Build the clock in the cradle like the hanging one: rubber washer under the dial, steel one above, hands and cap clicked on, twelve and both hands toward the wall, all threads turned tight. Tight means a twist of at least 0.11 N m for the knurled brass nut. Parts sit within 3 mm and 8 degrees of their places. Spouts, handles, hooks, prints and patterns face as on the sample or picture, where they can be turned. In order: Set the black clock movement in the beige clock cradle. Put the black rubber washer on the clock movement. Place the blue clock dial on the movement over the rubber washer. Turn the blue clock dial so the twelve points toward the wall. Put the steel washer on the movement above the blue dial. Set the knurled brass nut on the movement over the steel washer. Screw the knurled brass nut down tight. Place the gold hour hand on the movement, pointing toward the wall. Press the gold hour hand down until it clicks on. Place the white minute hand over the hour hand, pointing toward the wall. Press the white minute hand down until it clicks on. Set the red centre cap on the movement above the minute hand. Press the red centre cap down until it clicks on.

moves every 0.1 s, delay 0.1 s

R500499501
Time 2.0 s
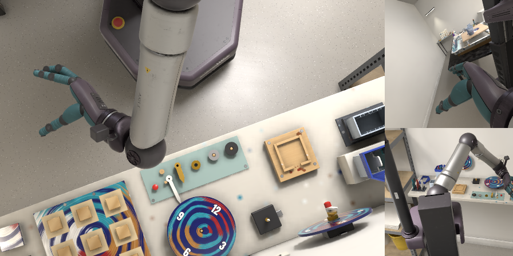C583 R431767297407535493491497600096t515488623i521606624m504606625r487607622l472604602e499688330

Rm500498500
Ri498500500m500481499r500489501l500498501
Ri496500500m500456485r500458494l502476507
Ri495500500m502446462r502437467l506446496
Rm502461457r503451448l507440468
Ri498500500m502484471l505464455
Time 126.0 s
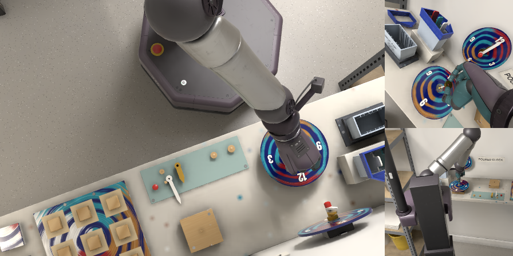C583 R564806275500600500564500423008t518531606i518562608m506545563r490543556l478542551e501681316

hold
R499499502
hold
hold
hold
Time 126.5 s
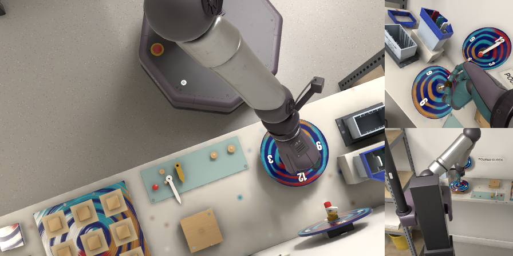C583 R564806275500600500564500423008t518531606i518562608m506545563r490543556l478542551e500681316

R500501501
R500503501
R499506501
R499508501e494511496
R499509501
R500510501
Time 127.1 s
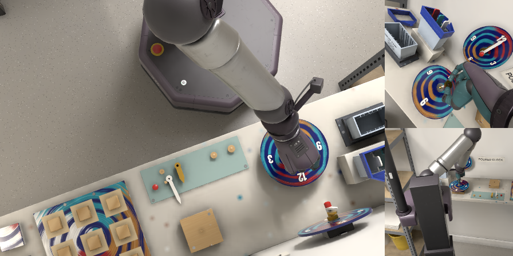C583 R564808275500600500564500423008t518531606i518562608m506545563r490543556l478542551e499684315

R500510501
R500510501
R500510502
R500509502
R500510502
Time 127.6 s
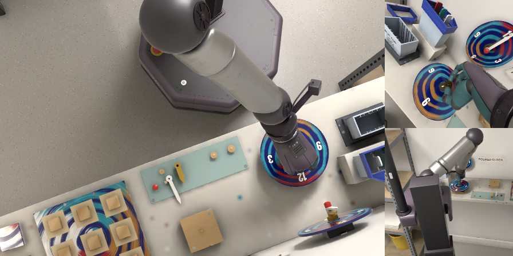C583 R564813275500600500564500423008t518531606i518562608m506545563r490543556l478542551e498689313

R500509501
R499508501
R499506501
hold
R500502501
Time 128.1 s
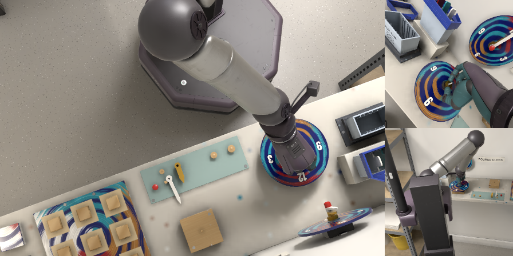C583 R564816275500600500564500423008t518531606i518562608m506545563r490543556l478542551e497692312

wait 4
R500501501
hold
hold
R500501502500508500500
R500501502500519499500
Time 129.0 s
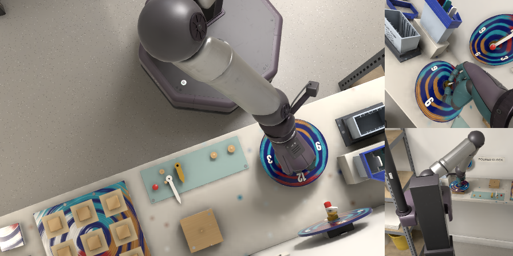C583 R564817275500600500563500423007t518531606i518562608m507545563r490543556l478542551e497692312

R500500502500534499500e516502492
R500500503500546499500
R500501503500554500500e531509485
R500501503500557501500
R499501503500558501500e536517483
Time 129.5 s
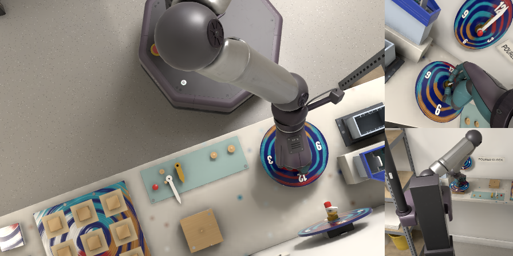C583 R564817276501600500510500400008t517531606i518562608m506545563r490543556l478542551e506694307

R499500503500559501500
R499500503500559501500e532524484
R500500503500559501500
R500501503500559501500
R501500503500559500500
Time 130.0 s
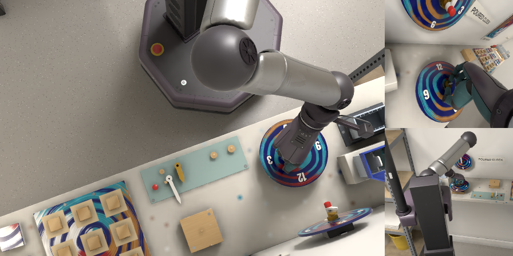C583 R564817276500600499435500424008t517531606i518562608m506545563r490543556l478542551e518702301

R501500503500559500500e519528491
R501500503501558500500
R501500503501550500500
R501500502501540500500
R501500502500527500500
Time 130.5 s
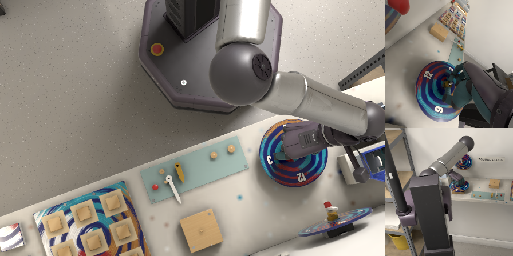C583 R564817277500600500401500487008t517531606i518562608m506545563r490543556l478542551e524711298

R500500502500517500500t501504498i501492496
hold
R500500501500504500500
hold
hold
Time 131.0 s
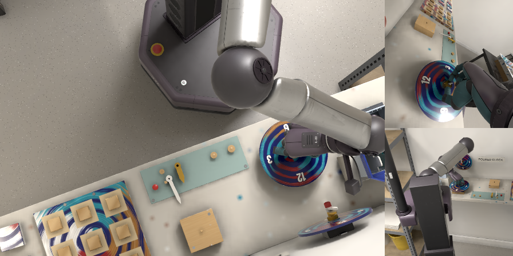C583 R564817277500600500400500503007t518531606i518562608m507545563r490543556l478542551e524713298

hold
R500500501500499500500t500502499i500496498
R500500501500496500500t500499500i500499500
R499499501500487500500t500498500i500502500
R499499501500476500500t500495501i500504500
R498497500500459500500t500495501i500505499e493483504
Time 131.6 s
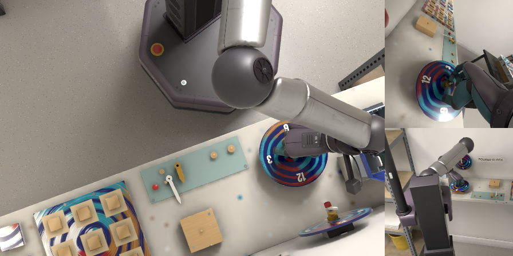C583 R564817277500600500400500496010t518529606i518563608m506545563r490543556l478542551e524711298

R498497500500445500500t499497500m500500502r500499501l500499501
R498496499500435500500m500499506r500500503l500500503
R498497500499432500500r500499504l501498505e477470511
R499498500499430500500m500500506r500498507l501499503
R500499500500430500500m500500506l501498504e466474515
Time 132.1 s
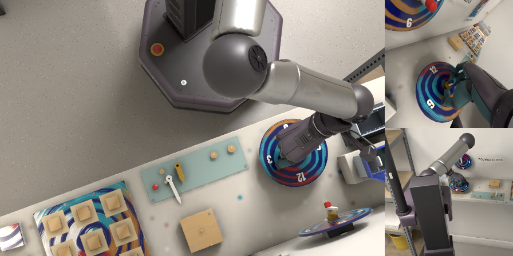C583 R564816276500600500432500426015t517525606i518568607m506544569r490542560l478540555e517700302

R500499500500430500500r500499505
R500499500500430500500r500500502l500499503e458480519
R500500501500430500500r500500501
R500500501500430499500
R500500500500430499500
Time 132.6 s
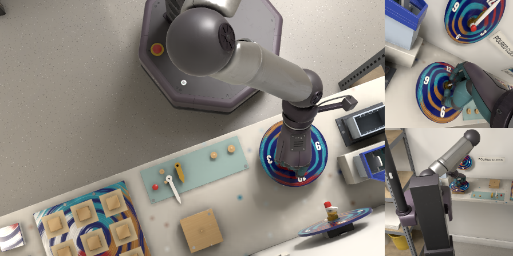C583 R564816276500600500523500403015t517525606i518568607m506544574r490540566l478539559e503692309

R500500500500430499500
R499501500500430499500
R498502500500431500500e473526503
R497502500500441500500
R498501499500453499500
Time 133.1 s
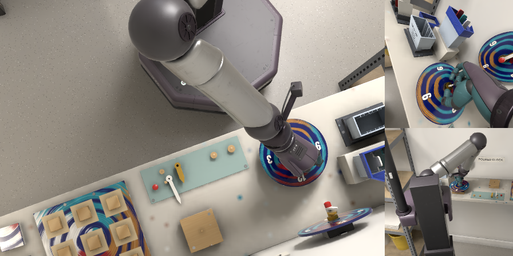C583 R565817276499600500593501464015t517525606i518568607m506544574r490540566l478539559e492697312

R499500499500471499500
R500500500
hold
hold
hold
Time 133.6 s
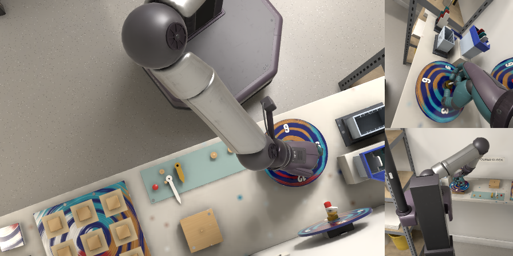C583 R565817275500600500600500497015t517525606i518568607m506544574r490540566l478539559e490701312

R500499501500500500500
hold
Rt500505500i500496501
hold
Ri500495500
Rt500502500i500495500
Rt500497500i501495500
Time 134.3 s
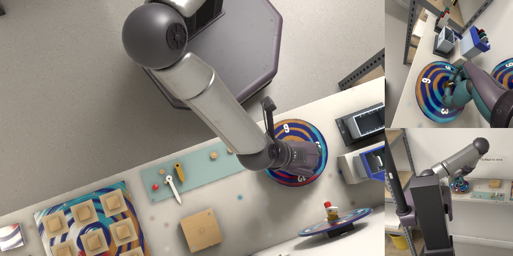C583 R565817275500600500600500497009t517530607i518563608m507543574r490540566l478539559e490701312

Rt500499499i500498499
Rt500502498i500497497m500500498r500500498l501501499
Rt501506498i501495497m500500497r500500497l501501497
R500499501500505500500m500500497r500500497
R500499501500513500500t500505498i501493497m500500497r500500497l501500498
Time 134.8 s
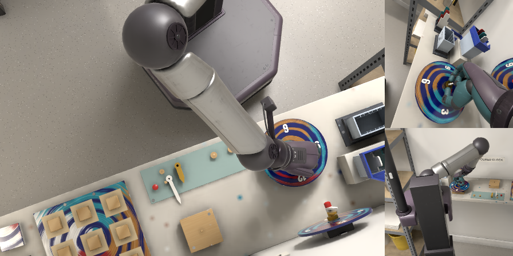C583 R565817275500600500600500497008t518530606i518562608m507544571r490540563l479540557e490701312

R500500501500525500500t500505498m500500497r500500497l500500498
R499500501500538500500m500500497l500500498
R499500501500548500500m500500497r500500497l500500498
R499500501500554500500
R499500502499556500500m500500497r500501497l500501498e520485496
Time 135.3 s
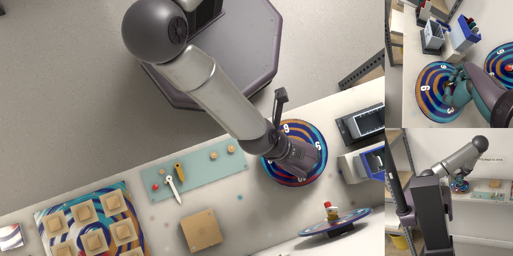C583 R564817275500600501590500456007t518531606i518562608m507544567r490540559l479540554e493695313

R498500502499556500500
R498500502500556501500
R498500502500556501500m500501498r499501499l500501499e531501486
R498500502500556501500
R498500503500556501500
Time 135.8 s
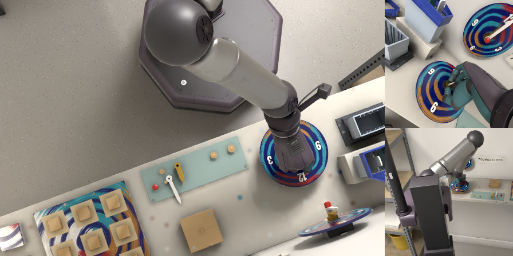C583 R564817275501600500533500406007t518531606i518562608m507544563r490541557l478541552e503693309

R499500503500556501500r500502499e534516483
R500500503500556501500
R500500503500556501500
R500500503500556500500e529523487
R500500503500556500500
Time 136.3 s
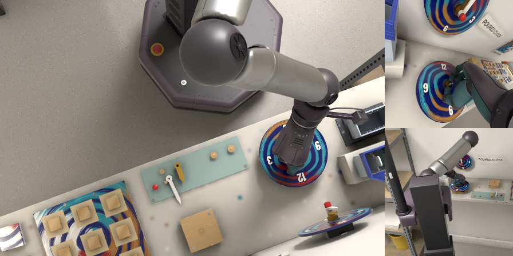C583 R564817276500600500457500410008t518531606i518562608m507545563r490543556l478542551e516700302

R501500503500556500500
R501500503500555500500e519526491
R501500503501555500500
R501500503501551500500
R501500502501543500500
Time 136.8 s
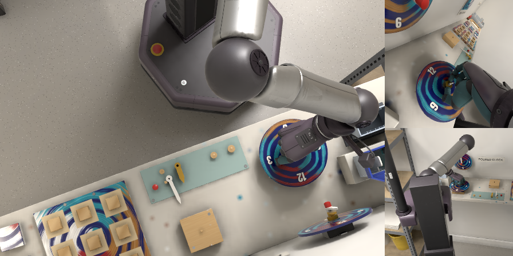C583 R564817277500600499406500466008t518531606i518562608m507545563r490543556l478542551e523710299

R501500502500531500500
R501500501500520500500
R500500501500511500500
hold
hold
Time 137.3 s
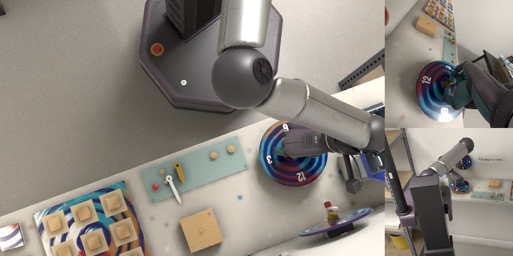C583 R564817277500600500400500502008t518531606i518562608m507545563r490543556l478542551e524713298

hold
R500500501500499500500t499503498i501494497
R500500501500496500500t500501499i500498499
R500499501500487500500t500499500i500501500
R499498501500476500500t500496500i500503500e495490502
R498497500500459500500t499494502i499505500
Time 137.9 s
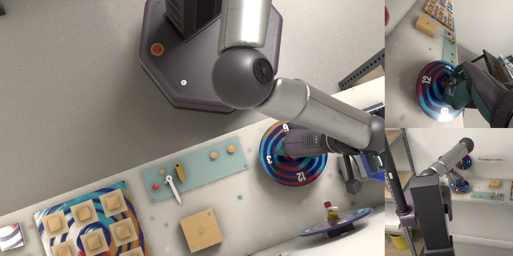C583 R564817277500600500400500496009t518530606i518563608m507545563r490543556l478542551e524712298

R498496500499445500500t499496500
R498497500499435500500m500499504r500499502l500499502e482470509
R499497500500431500500m500499506r500498506l500499503
R499499500500430500500m500500506r500499504e470472513
R499499500500430500500m500500506r500497504l501498503
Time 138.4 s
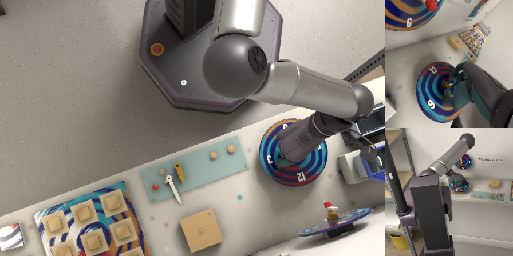C583 R564816276500600500433500426015t517525606i517568608m507544568r490541560l478541554e517701302

R500499500500430500500m500500505r500498504l501498503e461476517
R500499500500430500500m500500504l501499503
R500499500500430499500
R500499500500430499500r500500502l500500502e458489520
R500500500500430499500r500501502
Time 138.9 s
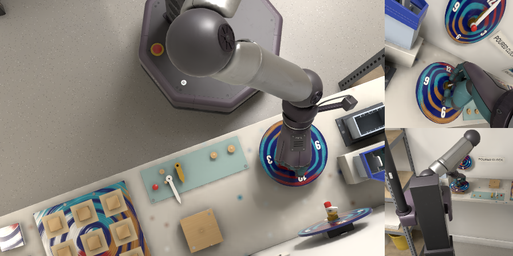C583 R564816275500600500523500403015t517525606i517568608m507544574r490539564l479539558e503692309

R500500500500430499500i500500499
R499501500500430500500
R499502500500432500500
R498502500500441500500e484526498
R498502499500453499500
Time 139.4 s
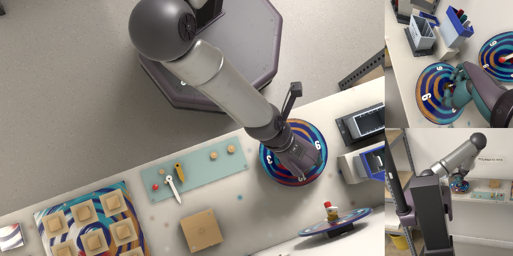C583 R565817276499600500593501464015t517525606i517568607m507544574r490540566l478539559e492697312

R499500499500471499500
hold
R500499501
hold
R500499501500500500500
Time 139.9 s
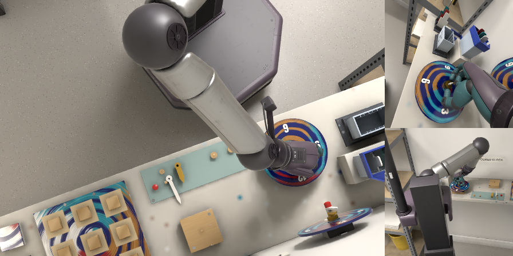C583 R565817275500600500600500497015t517525606i517568607m507544574r490540566l478539559e490701312

hold
Rt501505500i501495500
hold
Ri500495500
Rt500501500i500495500
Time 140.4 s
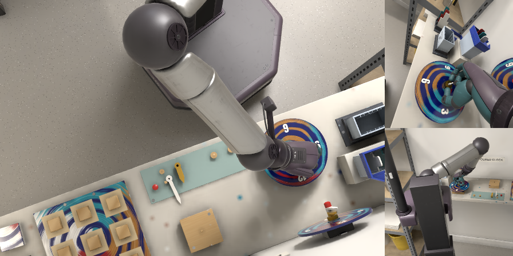C583 R565817275500600500600500497009t518530606i518563608m507544574r490540566l478539559e491701311

Rt500497500i499500500
Rt500500499i501498499m500500499r500500499
Rt500504498i501497498m500500497r500500497l501501498
Rt500505498i501495497l501501497
R500500501500504500500m500500497r500500497
R500500501500513500500t501505499i501493498m500500497r500500497l501500498
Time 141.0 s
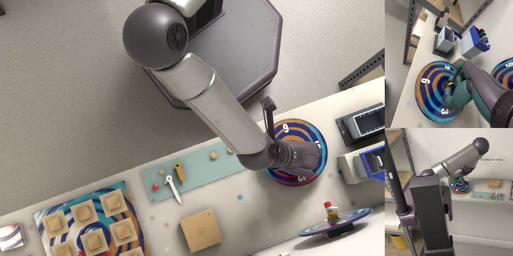C583 R565817275500600500600500496008t518530606i518562607m507544571r490540563l479540556e491701311

R499500501500525500500m500500497r500500497l500500498
R499500502500539500500t500504498m500500497r500500497l500500498
R499500502500548500500t500505498i501493497m500500497r500500497l500500498
R499500502500554500500
R499500502500556500500m500500497r500501498l500501498e520486496
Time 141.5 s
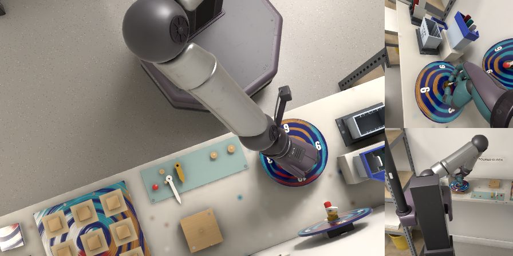C583 R564817275500600501586500449007t517531606i518562608m507544566r490540559l479540553e493695313

R498500502500557500500
R498501503500557501500
R498501503500556501500m500501498r500501499l500501499
R498501503500556501500e533507484
R498501503500556501500
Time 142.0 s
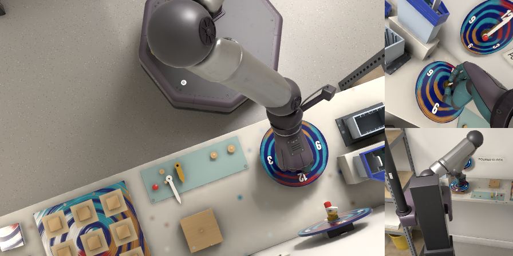C583 R564817275501600500526500403008t517531607i518562608m507545563r490542557l478541551e503693309

R499501503500557501500r499501499e533517483
R499501503500557501500
R499500503500557501500e531522485
R500500503500556501500
R500501503500556501500
